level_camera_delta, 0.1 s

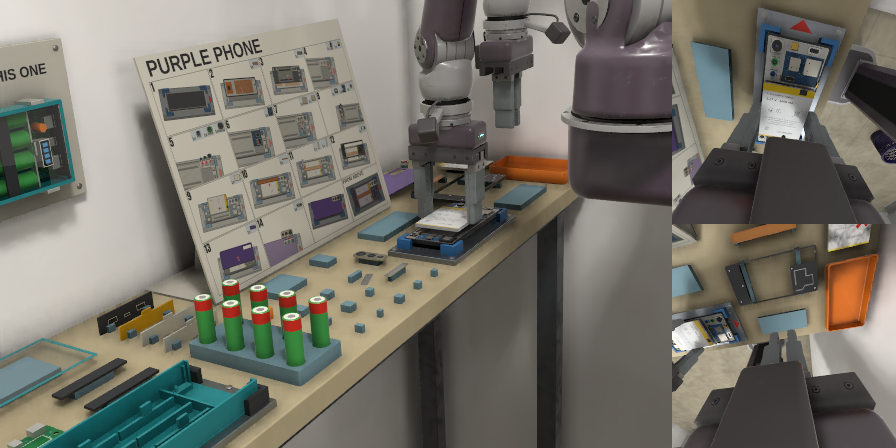R 247 267 1289, 0 100 -1, 56 0 83, 12. L 131 350 1105, 0 100 0, 84 0 -55, 63. Base. Camera 394, -2 31 95, 100 7 0

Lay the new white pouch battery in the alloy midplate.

R500500500500500500500 L500501499500500500492 B500500500
